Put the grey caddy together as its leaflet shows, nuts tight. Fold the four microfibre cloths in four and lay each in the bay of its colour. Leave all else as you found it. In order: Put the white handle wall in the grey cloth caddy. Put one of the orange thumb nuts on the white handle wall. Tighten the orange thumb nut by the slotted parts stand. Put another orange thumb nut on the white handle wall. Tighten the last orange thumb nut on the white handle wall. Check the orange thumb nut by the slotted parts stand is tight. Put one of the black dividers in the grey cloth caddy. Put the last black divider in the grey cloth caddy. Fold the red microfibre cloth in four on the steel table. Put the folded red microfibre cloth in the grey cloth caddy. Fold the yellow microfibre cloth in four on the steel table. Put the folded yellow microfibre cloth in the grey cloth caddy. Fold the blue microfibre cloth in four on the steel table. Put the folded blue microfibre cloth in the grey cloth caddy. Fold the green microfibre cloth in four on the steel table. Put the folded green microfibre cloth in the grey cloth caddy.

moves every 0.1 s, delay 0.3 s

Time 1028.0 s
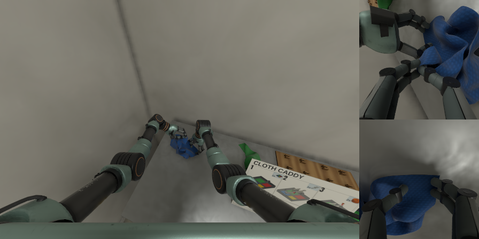C549 R526694349487598488567500426041t500471646i512529646m488529647e544617279 L507675363573568501434572478000t500506646i512495646m488496647e453610287 E500549

Rt500504500i500496500m500495500
Rt500505500i500496501m500495500
Rt500505500i500497501m500495500
Rt500505500i500497501m500495500
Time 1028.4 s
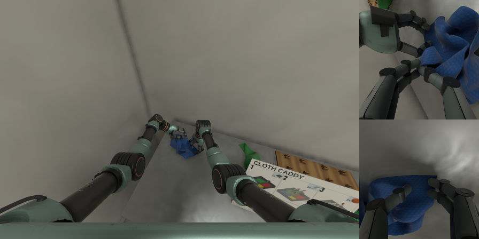C549 R526694348487598488567500426027t500478645i512524646m488522647e544617279 L507675363573568501434572478000t500506646i512495646m488496647e453610287 E500549

Rt500505500i500496500m500495500
Rt500505500i500496500m500495500
Rt500505500i500496500m500495500
Rt500505500i500497501m500495500
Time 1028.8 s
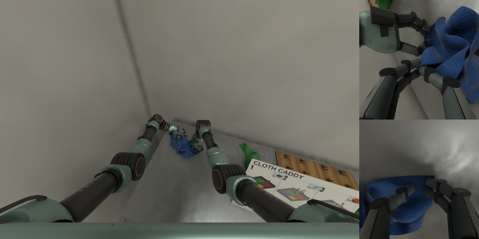C549 R526694349487598488567500426016t500484645i512519646m488516647e544617279 L507675363573568501434572478000t500506646i512495646m488496647e453610287 E500549

Rt500505500i500497501m500495500
Rt500505500i500497501m500495500
Rt500505500i500496501m500495500
Rt500505500i500496501m500495500
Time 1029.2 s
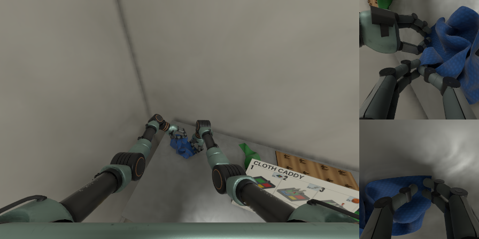C549 R526694349487598488567500426005t500490645i512515646m488511647e544617279 L507675363573568501434572478000t500506646i512495646m488496647e453610287 E500549

Rt500505500i500496501m500495500
Rt500504500i500496501m500495500
Ri500496501m500494500
Ri500496500m500495499
